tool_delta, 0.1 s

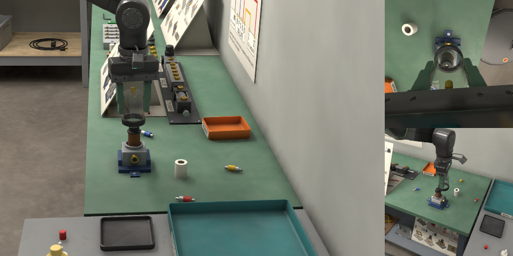R -115 581 1404, 0 100 0, -96 0 -28, 50. Base. Camera 752, 2 41 91, 100 -4 0

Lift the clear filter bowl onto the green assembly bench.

R547512510500500520490 B500500500
